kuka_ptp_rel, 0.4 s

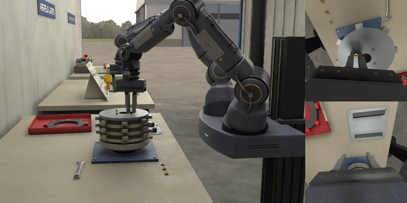R joints 9 26 4 90 -24 64 -85, 490 -298 1041, 0 0 -100, -100 0 0, 62. L joints -23 46 13 88 -30 62 -58, 461 -21 1003, 0 1 -100, 95 -32 0, 12. Torso joints 571. Base. Camera 516 1374 1289, -10 -98 -18, -100 10 0

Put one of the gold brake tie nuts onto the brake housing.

L: PTP_REL {A1 5.73, A2 1.29, A3 8.86, A4 0.18, A5 -6.73, A6 2.50, A7 -43.37}
L: GRIP(8.2)
